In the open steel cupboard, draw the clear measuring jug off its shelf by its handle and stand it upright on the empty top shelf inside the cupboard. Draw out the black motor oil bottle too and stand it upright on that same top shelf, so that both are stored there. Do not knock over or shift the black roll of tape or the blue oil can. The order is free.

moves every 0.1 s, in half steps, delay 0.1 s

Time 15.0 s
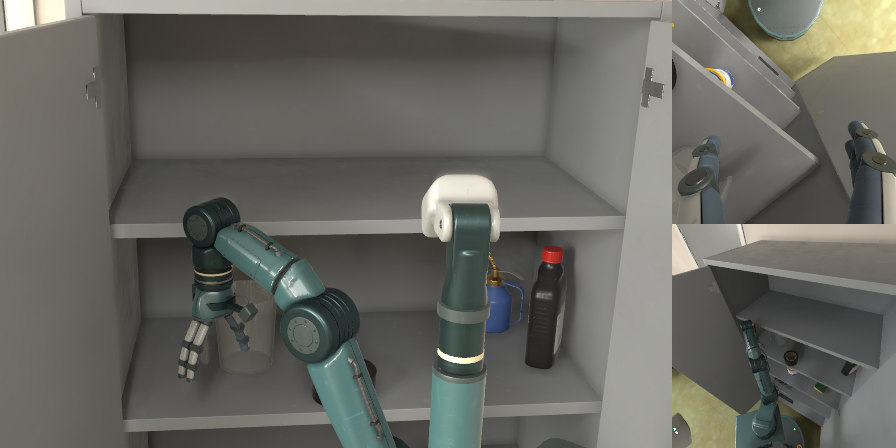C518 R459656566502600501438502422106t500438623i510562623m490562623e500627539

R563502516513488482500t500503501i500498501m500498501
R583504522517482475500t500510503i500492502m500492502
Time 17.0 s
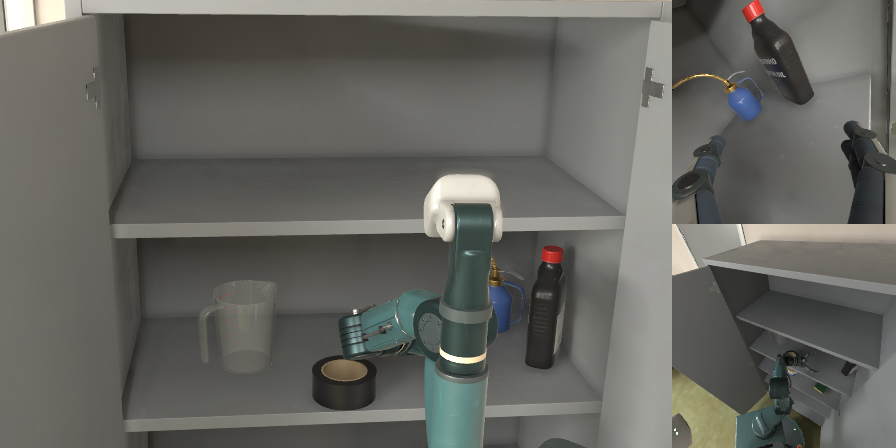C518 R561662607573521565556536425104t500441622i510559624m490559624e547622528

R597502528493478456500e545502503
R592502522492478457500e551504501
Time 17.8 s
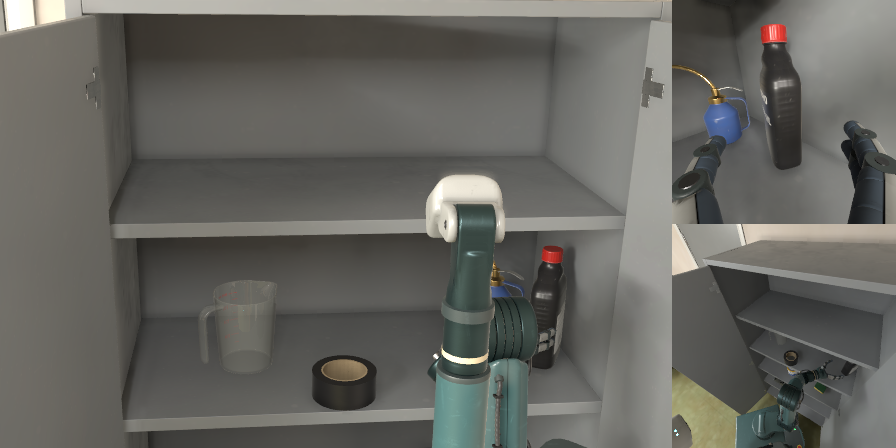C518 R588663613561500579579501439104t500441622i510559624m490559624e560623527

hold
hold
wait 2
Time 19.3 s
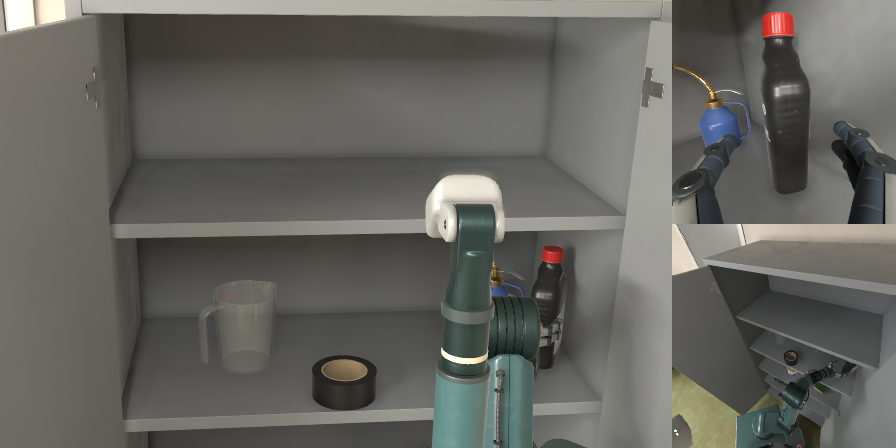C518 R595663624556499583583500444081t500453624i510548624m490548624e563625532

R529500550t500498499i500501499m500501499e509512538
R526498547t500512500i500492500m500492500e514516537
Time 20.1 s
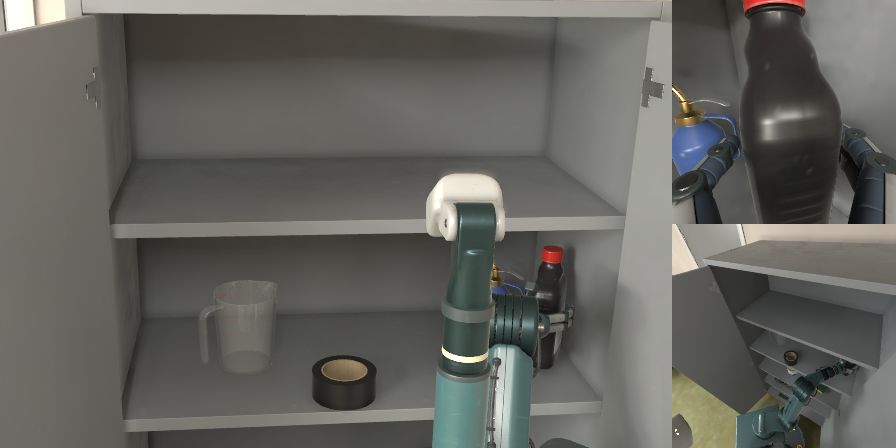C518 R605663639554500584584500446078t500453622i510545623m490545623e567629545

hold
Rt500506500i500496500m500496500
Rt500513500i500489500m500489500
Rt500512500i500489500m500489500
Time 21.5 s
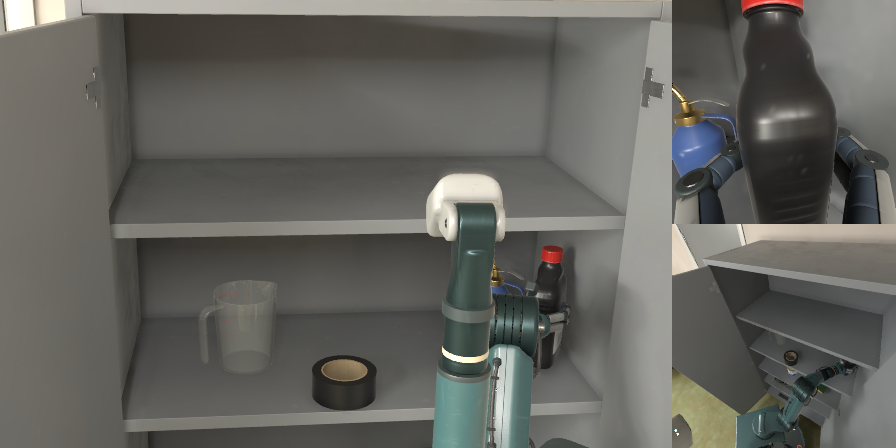C518 R605663639554500584584500446051t500465622i510531623m490531623e567629545

hold
hold
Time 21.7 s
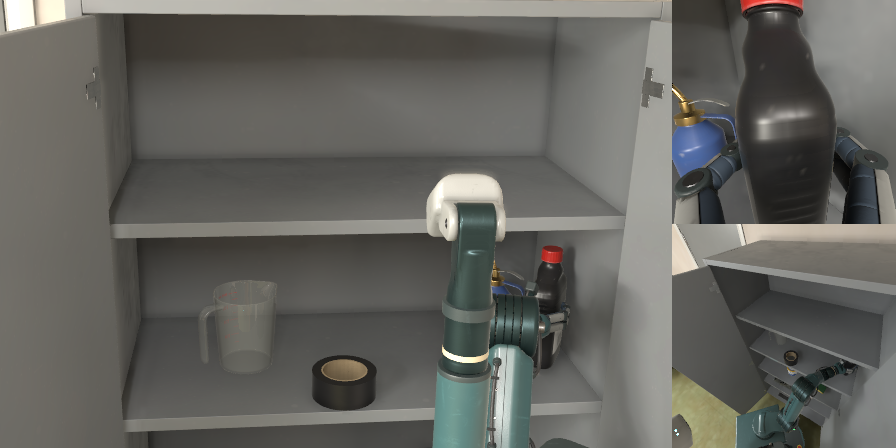C518 R605663639554500584584500446051t500465622i510530623m490530623e567629545

R496494499
R496488499
R496478499
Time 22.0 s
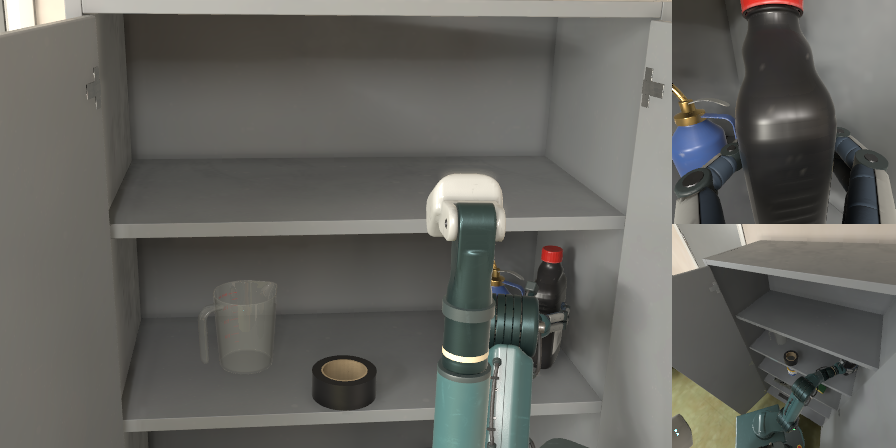C518 R605663639554500584584500446051t500465622i510530623m490530623e566629545

R497472497
R497478497
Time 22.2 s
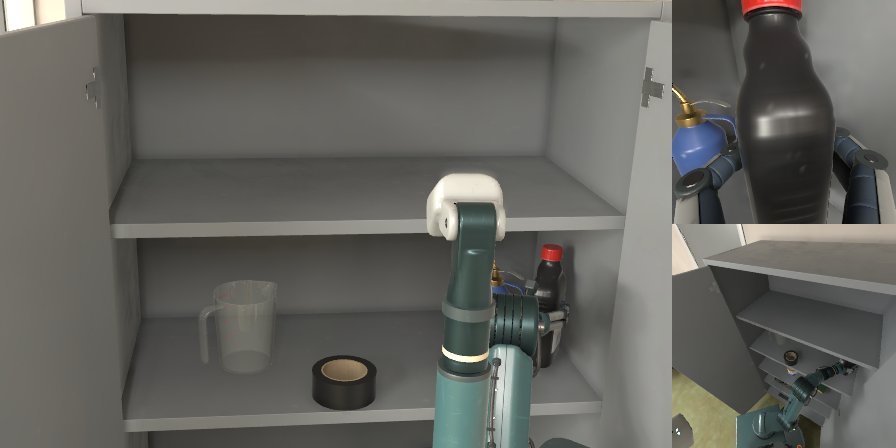C518 R605662639554500584584500446051t500465622i510530623m490530623e566629544

R497486497
R499490499
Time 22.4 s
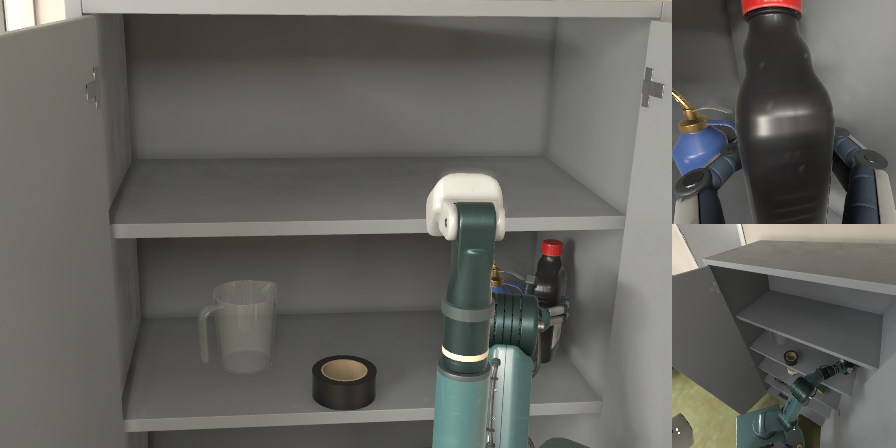C518 R605660639554500584584500446051t500465622i510530623m490530623e566628543

hold
R497494494
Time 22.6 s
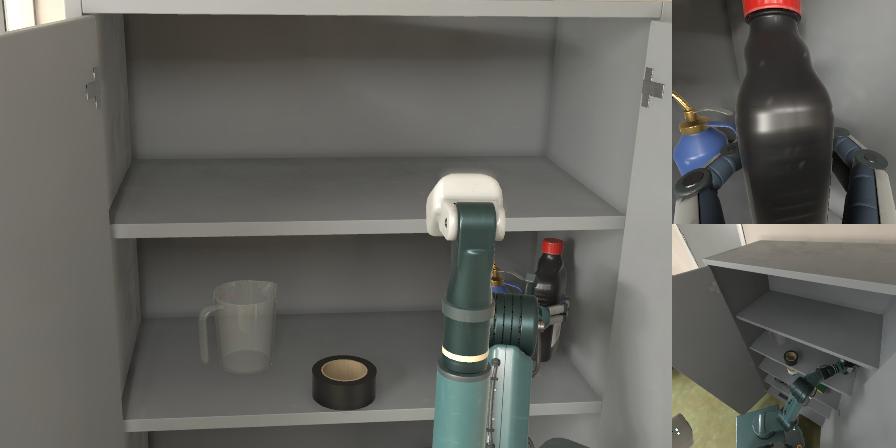C518 R605659639554500584584500446051t500465622i510530623m490530623e566628543

R492492474501508499500
R485486450501516499500
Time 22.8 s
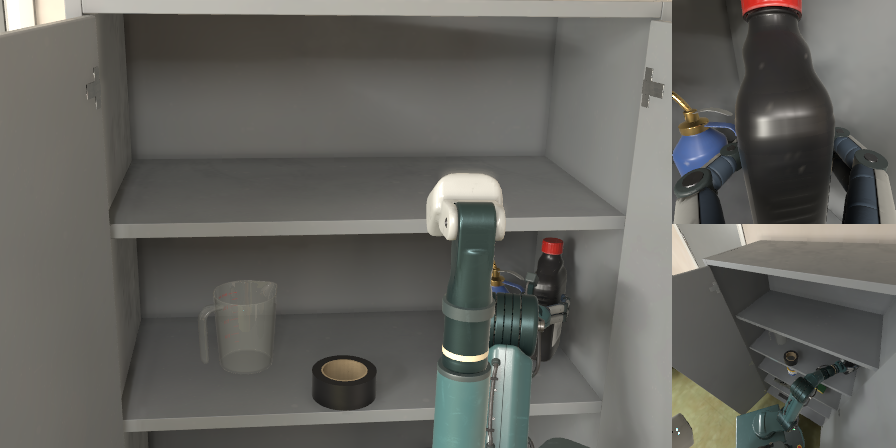C518 R605659639554500584584500446051t500465622i510530623m490530623e566628543

R477484428503526500500
R474486411501534501500
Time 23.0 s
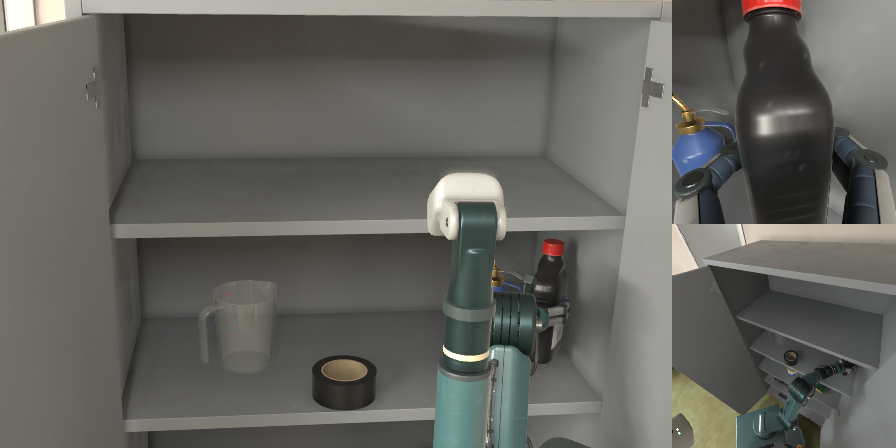C518 R604658634559499581581500441051t500465622i510530623m490530623e564626540

R477490405500538500500
R481494406500538500500
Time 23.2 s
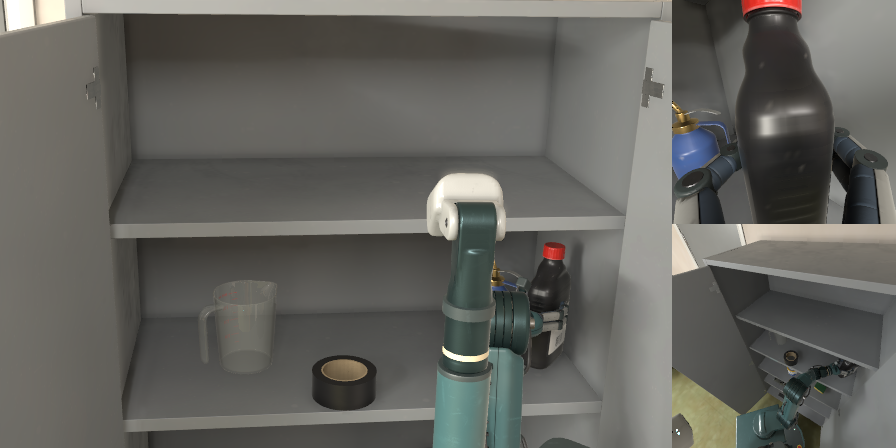C518 R601657622571499571571501429051t500465622i510530623m490530623e558623533

R484496409500538500500
R487494409500540500500
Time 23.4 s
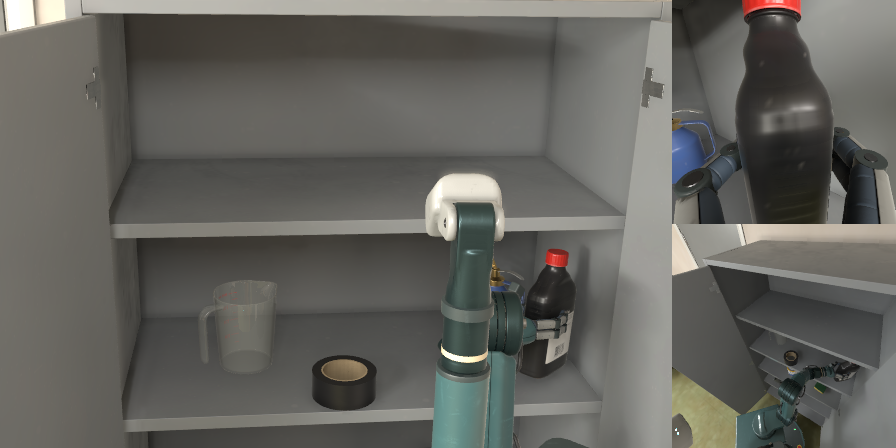C518 R599657611580499560560501420051t500465622i510530623m490530623e555622530

R490488409500540500500e489498480
R493484409500540500500e503500480
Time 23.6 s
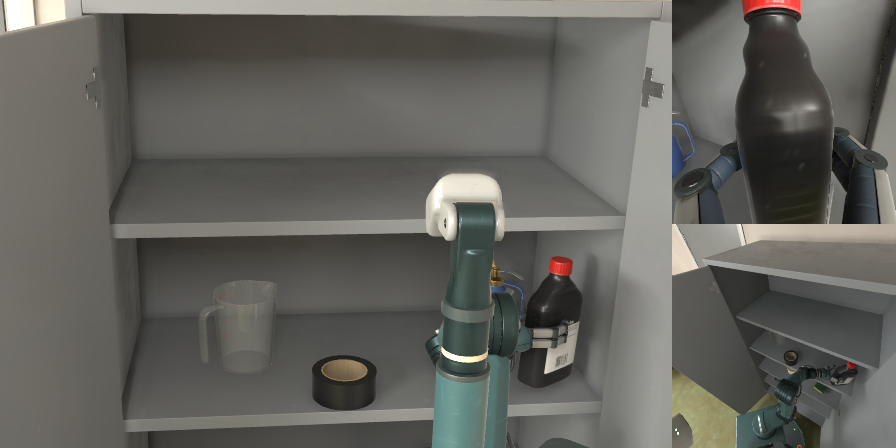C518 R598656602588500548548501412051t500465622i510530623m490530623e554622527

R500482414500538500500e510500482
R504482421499536499500e513500485
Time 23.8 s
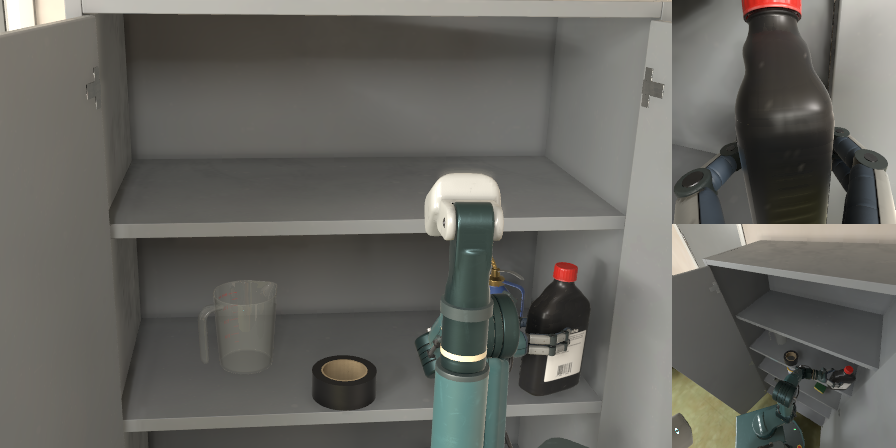C518 R598655594592500538538501408051t500465622i510530623m490530623e554622526

R504482435499530499500e511500489
R503486449500524500500e510500493
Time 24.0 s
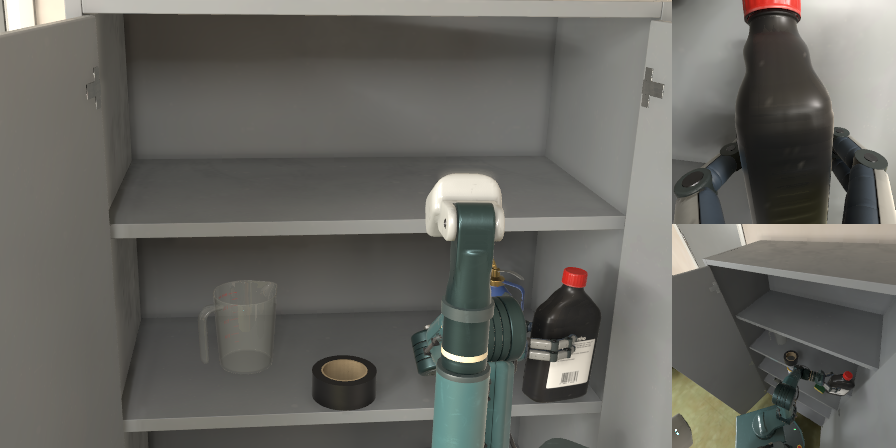C518 R599653585597500526526500403051t500465622i510530623m490530623e555622524

R500490466501516499500e507500496
R497492480501508499500
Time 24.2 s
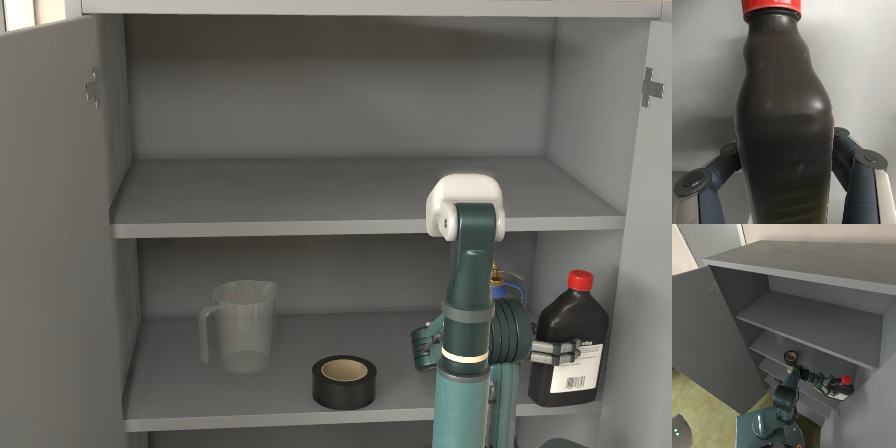C518 R599652579599500516516500401051t500465622i510530623m490530623e557622523

R497494491500504500500
hold
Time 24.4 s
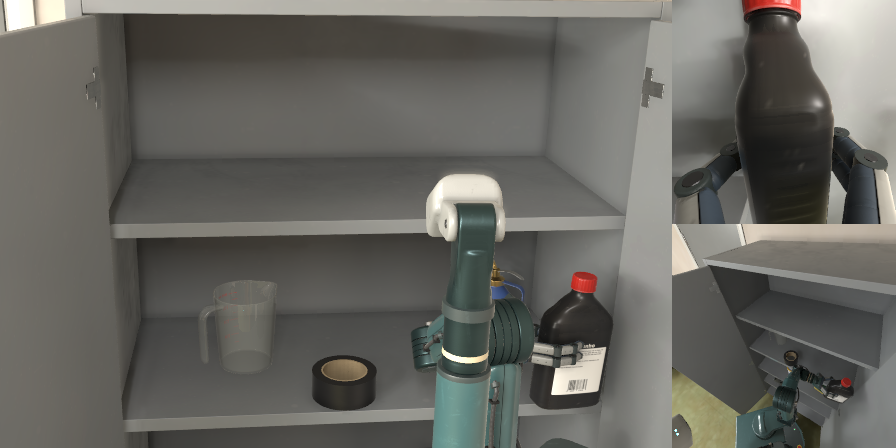C518 R599651577599500514514501401051t500465622i510530623m490530623e557622522

hold
hold
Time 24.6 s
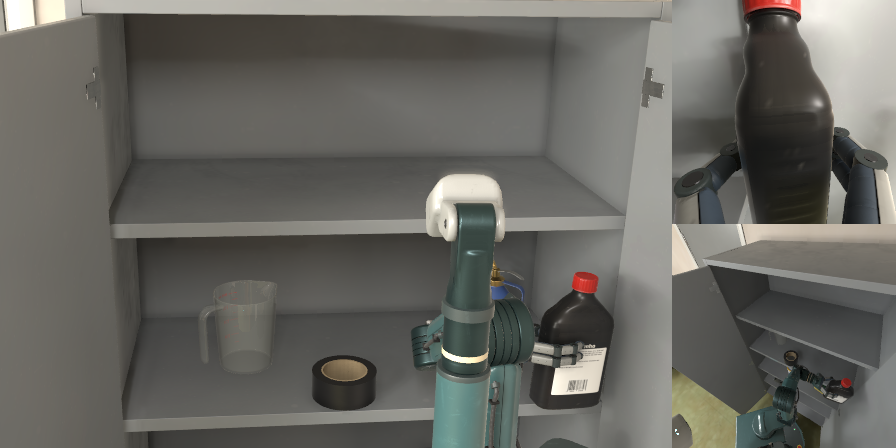C518 R599651577599500513513500401051t500465622i510530623m490530623e557622522

R497492497
R497482497e500486500
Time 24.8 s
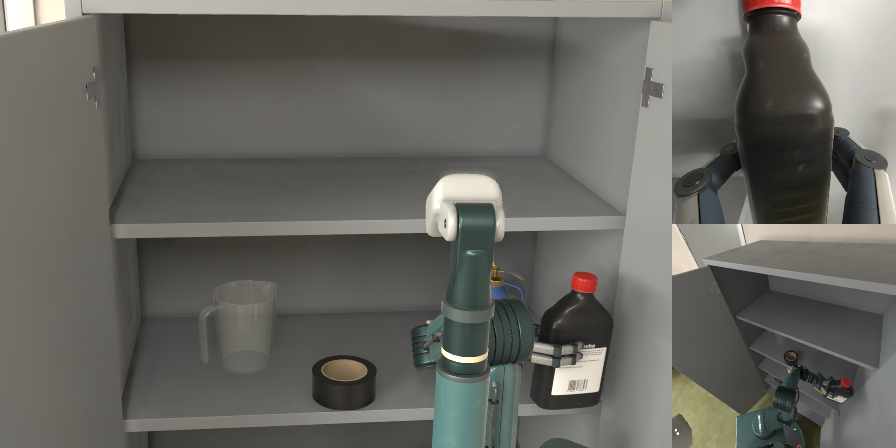C518 R599651577599500513513500401051t500465622i510530623m490530623e557622522

R497472497e499474501
R499464499e499464501
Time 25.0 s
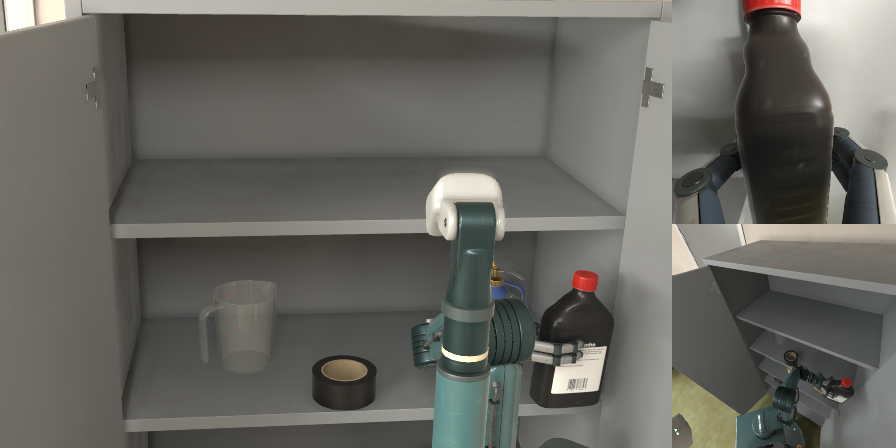C518 R599650577599500513513500401051t500465622i510530623m490530623e557621522

R499458499e500460500
R497448497e501458499
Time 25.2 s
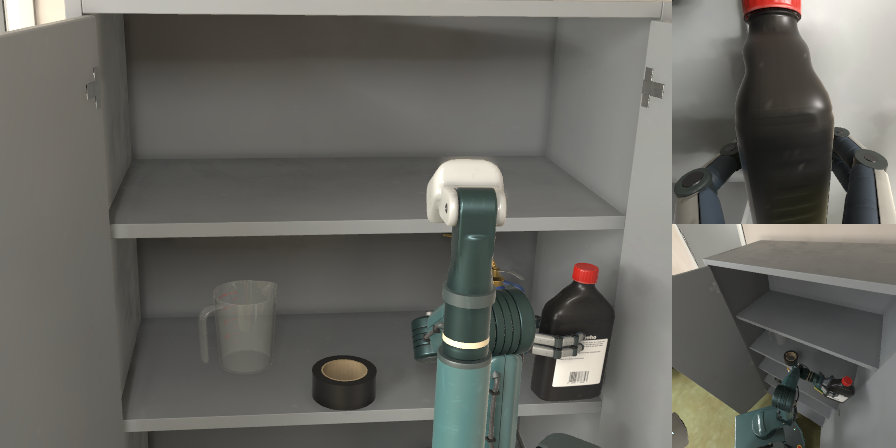C518 R599645577599500513513500401051t500465622i510530623m490530623e557615522

R497444497e501458496
R497446497e501458496
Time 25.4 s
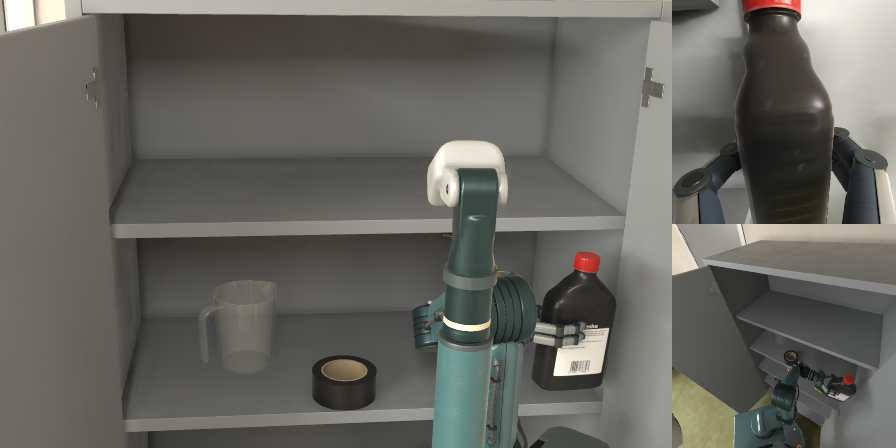C518 R599640577599500513513500401051t500465622i510530623m490530623e557610521

R497452500e500458500
R497456500e499458501
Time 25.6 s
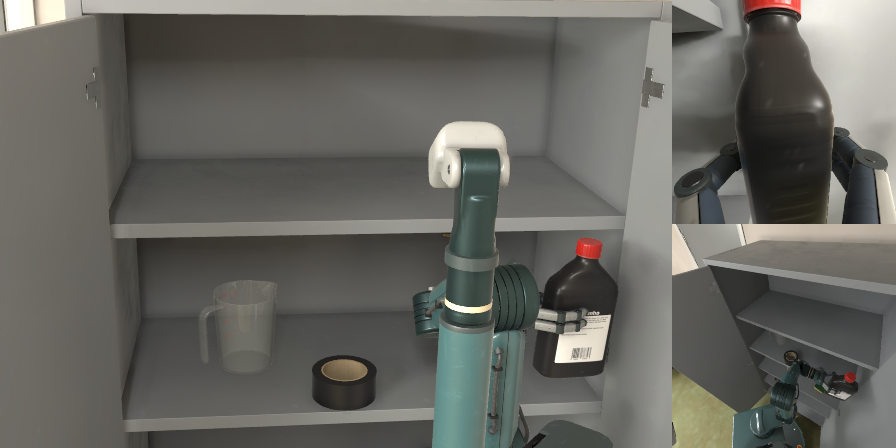C518 R599636577599500513513500401051t500465622i510530623m490530623e557608521

R497456500e500458500
R497456497e500458500
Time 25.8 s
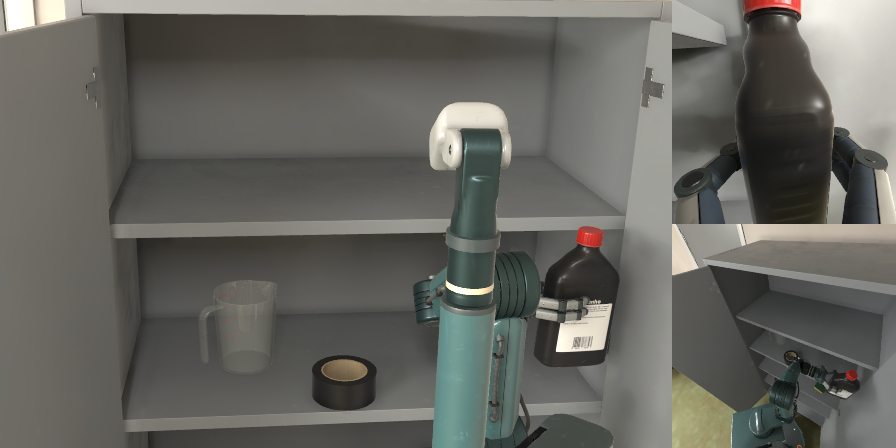C518 R599631577599500513513500401051t500465622i510530623m490530623e557603521

R497456497e500458500
R497456497e501458501
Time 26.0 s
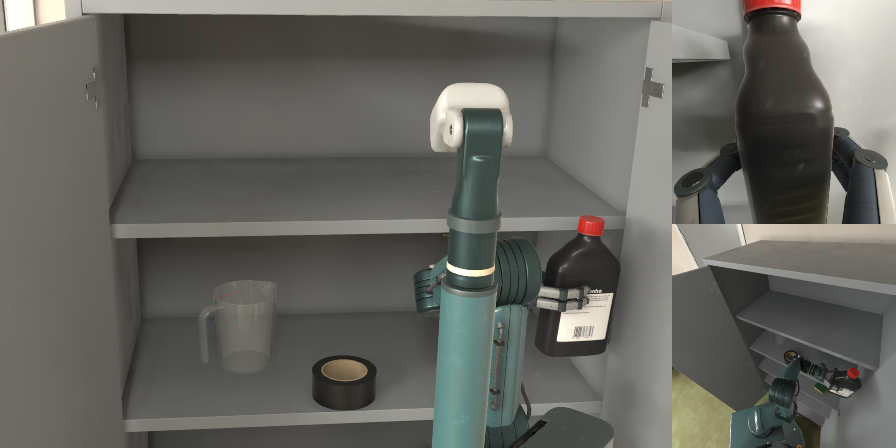C518 R599627577599500513513500401051t500465622i510530623m490530623e557599521

R497454497e500458500
R497454497e500458500
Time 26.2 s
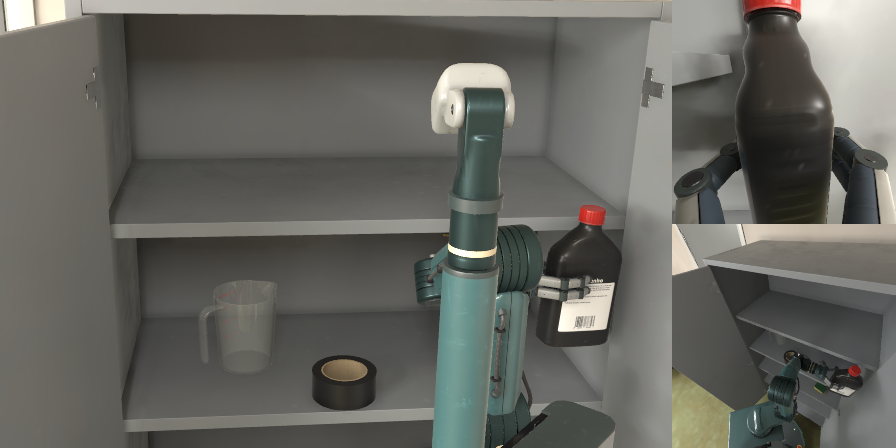C518 R599622577599500513513500401051t500465622i510530623m490530623e557594521

R496454499e500458500
R499456499e499458501
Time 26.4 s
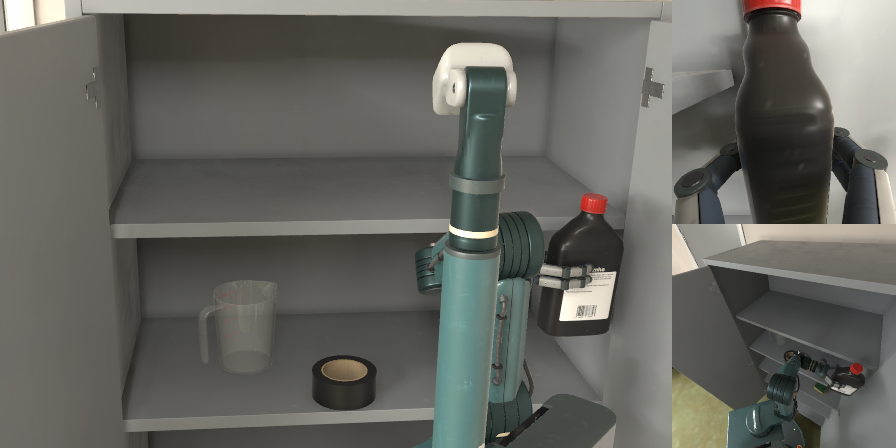C518 R599617577599500513513500401051t500465622i510530623m490530623e557589521

R499456499e499458501
R496452499e500458500
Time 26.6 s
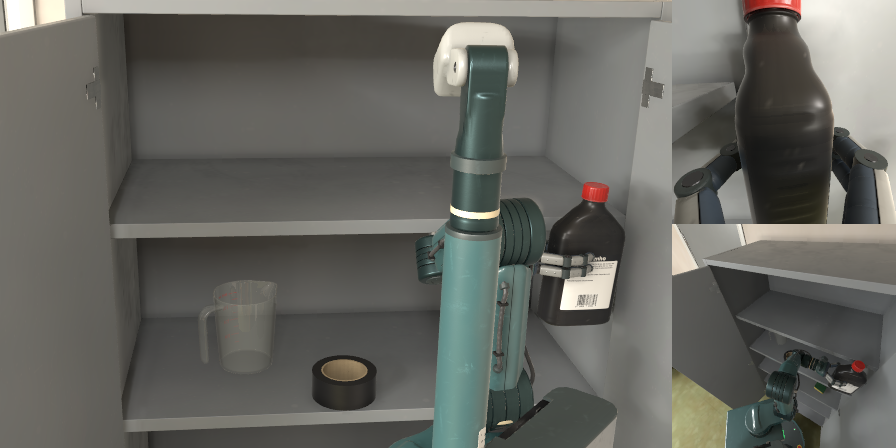C518 R599613577599500513513500401051t500465622i510530623m490530623e557585521

R496454499e500458500
R497454497m500479495e500458500
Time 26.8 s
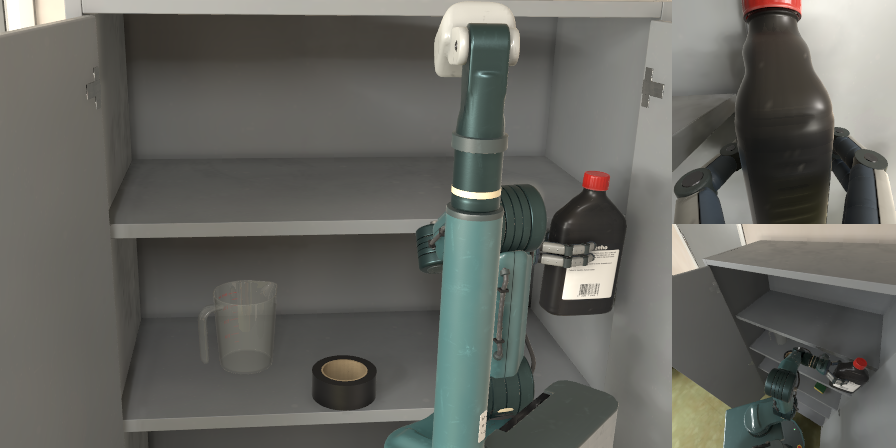C518 R599608577599500513513500401051t500465622i510530623m490530623e557580521

R497456497e501458501
R497456497e501458501
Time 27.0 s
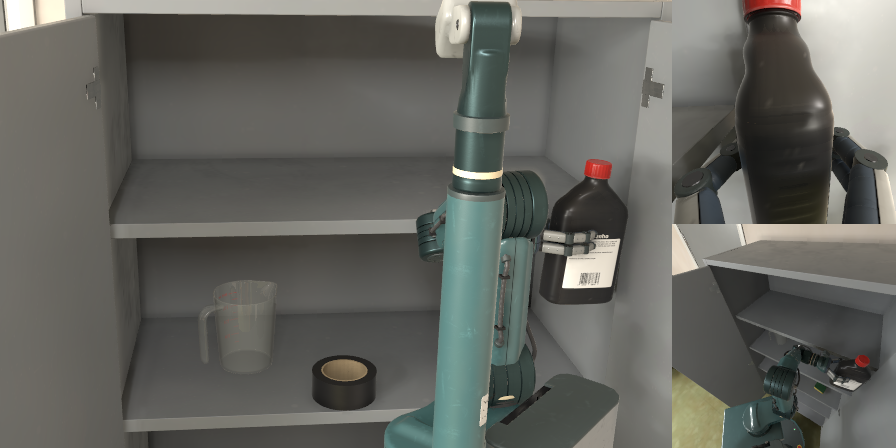C518 R599602577599500513513500401051t500465622i510530623m490530623e557573521

R499456499e500458500
R496456499e499458501
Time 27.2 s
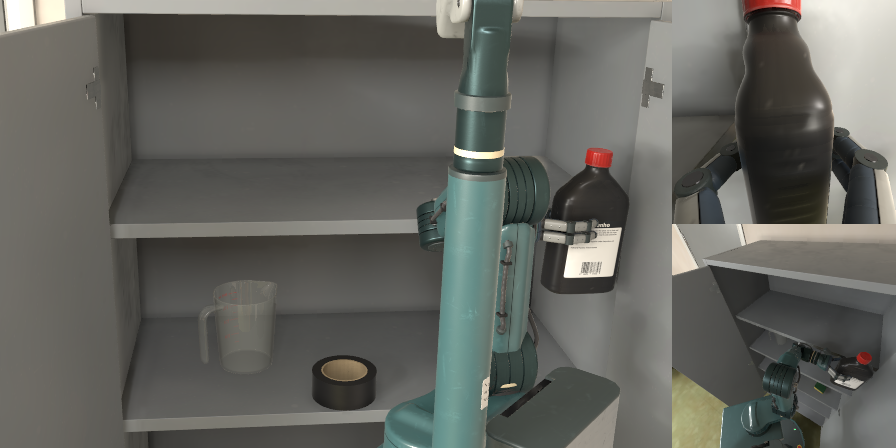C518 R599599577599500513513500401051t500465622i510530623m490530623e557571521

R496462499e499458504
R497470497e499464507
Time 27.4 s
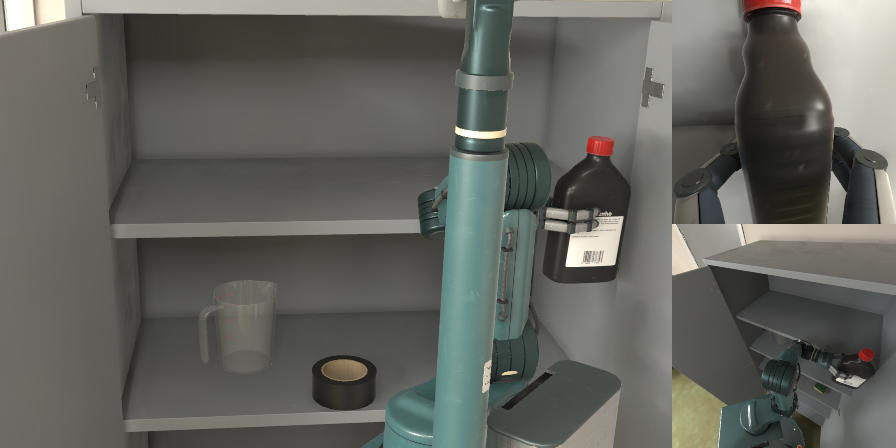C518 R599594577599500513513500401051t500465622i510530623m490530623e557564522

R497480497e500478506
hold
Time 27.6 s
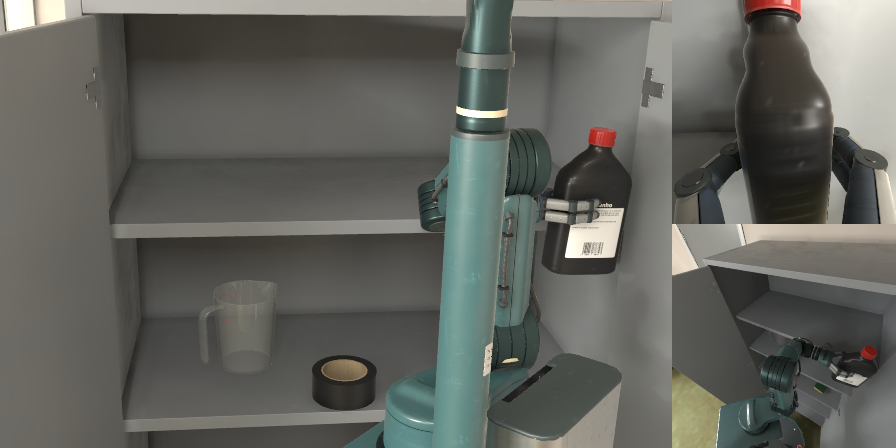C518 R599592577599500513513500401051t500465622i510530623m490530623e557562522

hold
hold
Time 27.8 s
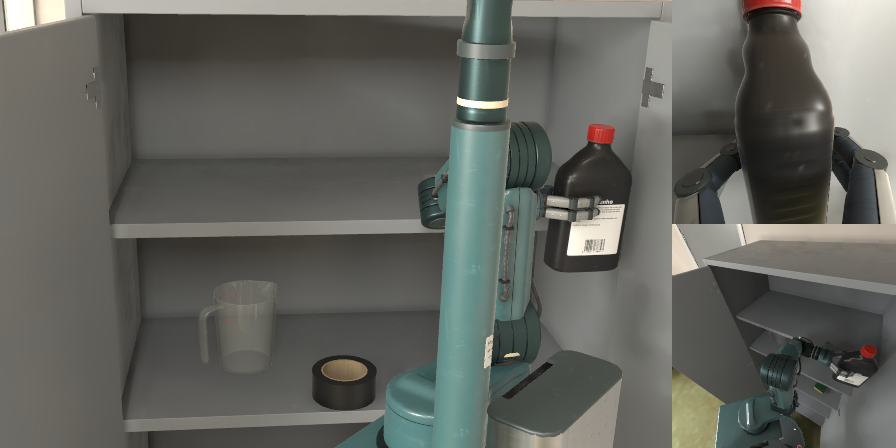C518 R599591577599500513513500401051t500465622i510530623m490530623e557561522

hold
R493472504500502497500
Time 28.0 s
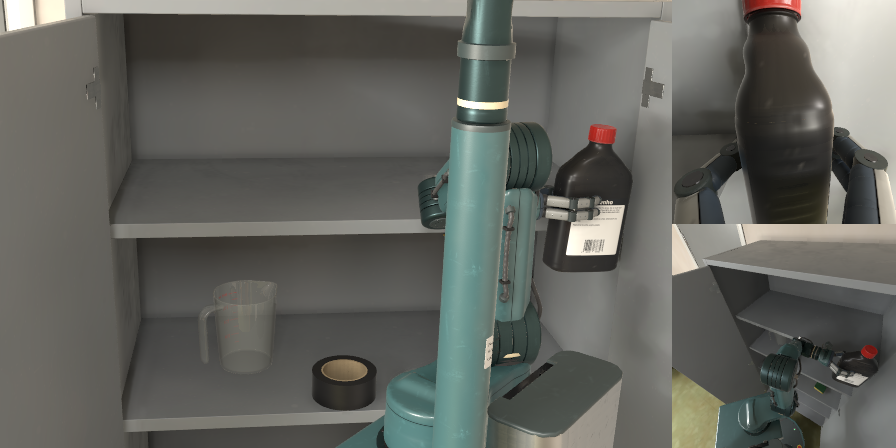C518 R599591577599500513513500401051t500465622i510530623m490530623e557561522

R491446511500506497500
R488426520501506499500
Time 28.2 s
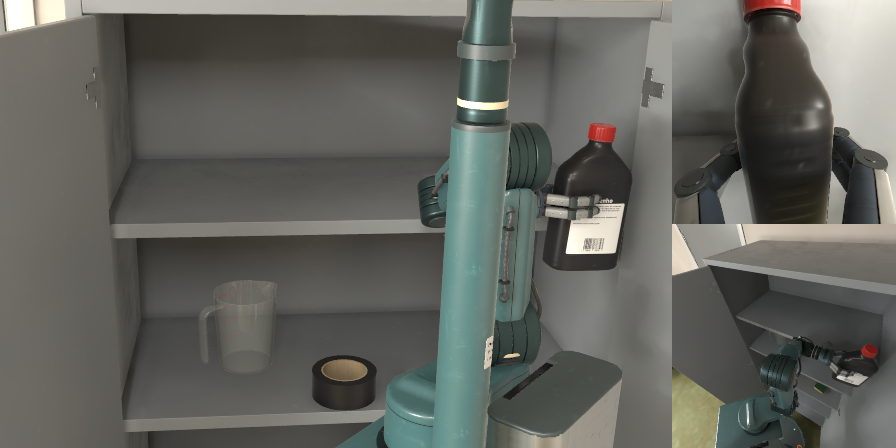C518 R599589578599499512512500401051t500465622i510530623m490530623e557561522

R487414527503500497500
R490420538507488493500
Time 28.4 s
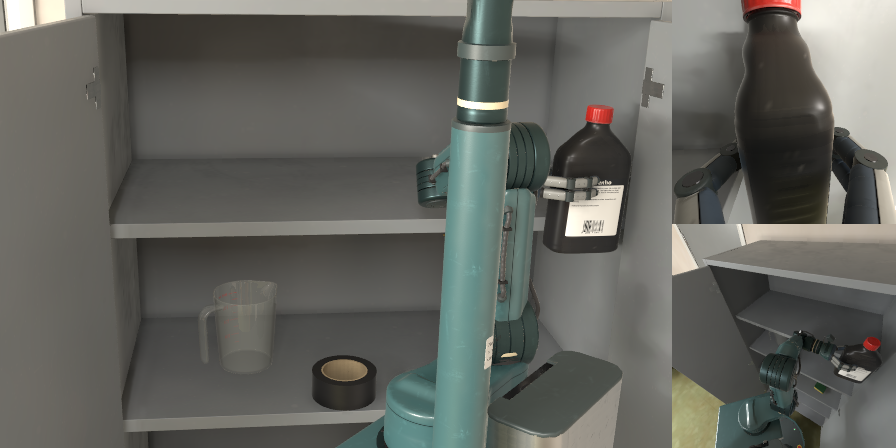C518 R598582580600499510510500400051t500465622i510530623m490530623e556561522

R495438547510478490500
R501462555507470493500
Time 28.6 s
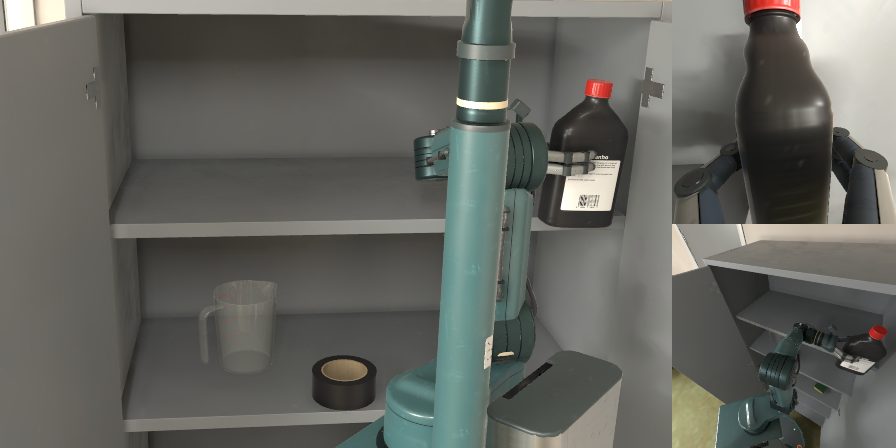C518 R597572586599497515515503401051t500465622i510530623m490530623e556561522

R504480561503464497500
R503492564500462500500
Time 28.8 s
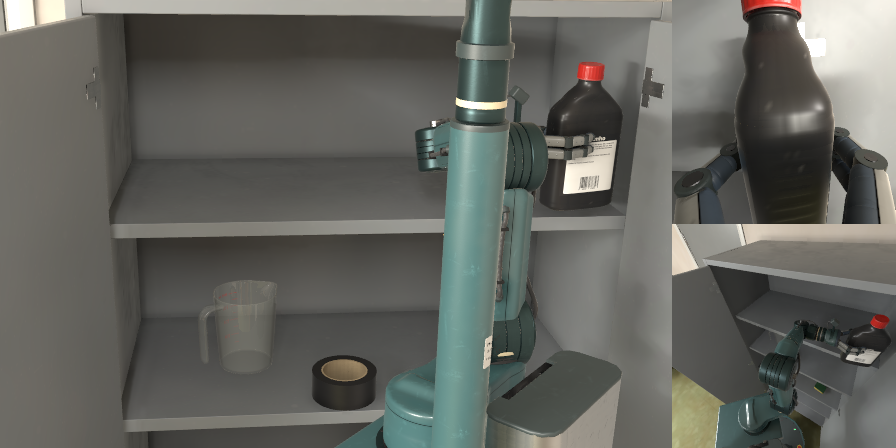C518 R597569591597495523524504403051t500465622i510530623m490530623e556561522

R502500565497462500500
R499510568494466500500
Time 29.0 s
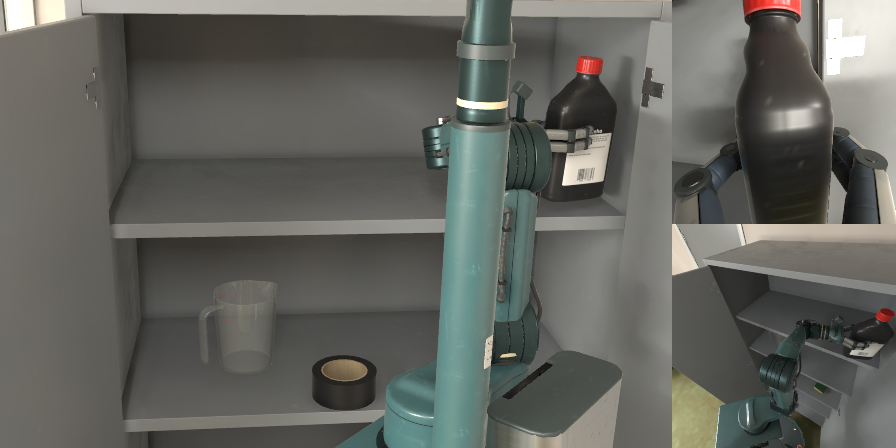C518 R598568600592495540540504408051t500465622i510530623m490530623e558561522

R496518568491470503500
R492522561494478503500
